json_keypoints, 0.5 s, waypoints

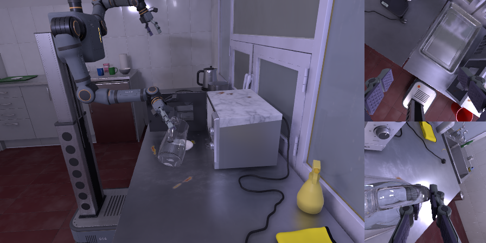R 519 -388 203, 39 -81 -45, -35 -58 74, 15. L 426 342 580, 41 15 -90, 57 -81 12, 106. Camera 570 -1329 597, 0 93 -37, 100 -2 -6
{"right": {"points": [472.4, -291.1, 256.7, 524.8, -378.0, 190.3, 512.5, -398.0, 215.9]}, "left": {"points": [376.7, 324.6, 688.5, 461.3, 291.2, 588.0, 389.8, 393.7, 572.6]}}

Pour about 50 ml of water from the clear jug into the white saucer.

{"right": {"points": [470.6, -290.9, 260.3, 520.5, -382.1, 199.6, 513.4, -393.7, 214.5]}, "left": {"points": [375.4, 325.4, 688.6, 460.2, 291.9, 588.3, 388.6, 394.4, 572.7]}}
